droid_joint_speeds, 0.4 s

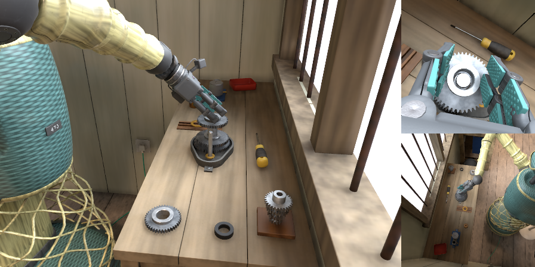R joints 125 16 68 123 64 56 93, 635 184 134, 62 33 -71, 47 -88 0, 49. Torso joints 463. Camera 855 -630 521, -27 83 -49, 95 31 0

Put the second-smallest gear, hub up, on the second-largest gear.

[-0.09, -0.03, -0.06, 0.02, -0.17, 0.01, 0.11, 0.65, 0.000]
